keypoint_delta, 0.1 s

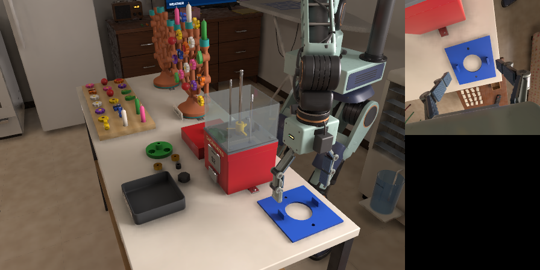R 216 509 610, 0 100 -1, 91 0 41, 122. Base. Camera 578, -1 51 86, 100 3 0

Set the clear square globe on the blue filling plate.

R497456508537500517464500484 B500500500
